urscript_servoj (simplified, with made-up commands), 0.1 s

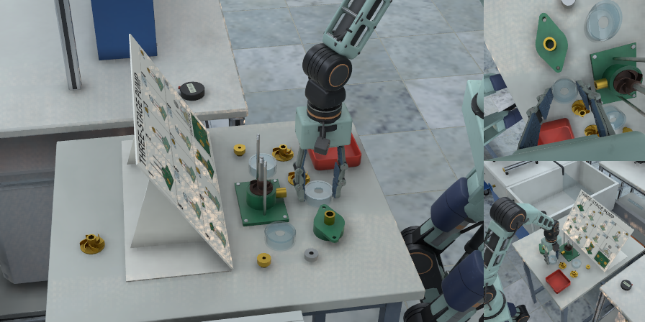R joints -8 28 20 118 -15 37 -65, 412 178 26, 0 0 -100, 97 23 0, 59. Torso joints 367. Base. Camera 462 1404 1059, 7 -78 -62, -100 -8 0
servoj([-0.1422, 0.4801, 0.3461, 2.0575, -0.2596, 0.6480, -1.1425])
rq_move(146)
set_torso([0.367])
set_base([0.000, 0.000, 0.0000])

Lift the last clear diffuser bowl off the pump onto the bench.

servoj([-0.1378, 0.4807, 0.3480, 2.0584, -0.2569, 0.6460, -1.1468])
rq_move(123)
